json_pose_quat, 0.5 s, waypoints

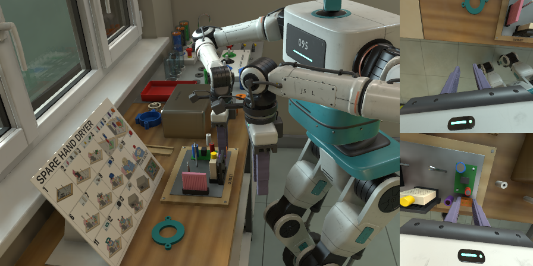R 348 -130 40, 0 -1 -100, -47 -88 0, 34. L 399 271 197, 0 0 -100, -26 -97 0, 40. Base. Camera 712 955 764, -22 -84 -50, -95 30 -8
{"right": {"position": [0.348, -0.130, 0.040], "rotation": [0.003, 0.971, -0.240, 0.002], "gripper": 0.034}, "left": {"position": [0.399, 0.271, 0.197], "rotation": [0.002, -0.991, 0.132, 0.002], "gripper": 0.040}, "base": [0.000, 0.000, 0.000]}

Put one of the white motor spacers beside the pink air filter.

{"right": {"position": [0.349, -0.130, 0.050], "gripper": 0.044}, "left": {"position": [0.399, 0.271, 0.198]}}
